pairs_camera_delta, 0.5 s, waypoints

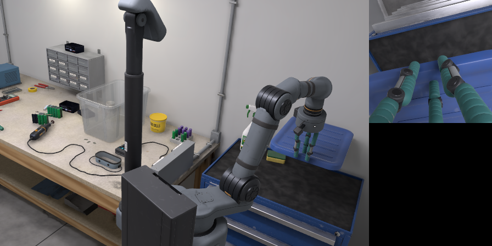R 467 122 1371, 2 82 57, -100 0 4, 34. Base. Camera 956, 8 -89 -44

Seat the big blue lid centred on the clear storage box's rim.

position x=-104 y=-78 z=+15 rotation rx=+1.9 ry=-0.5 rz=-1.1 grip=-9 | base forward=-1 left=+1 turn_left=+0.0
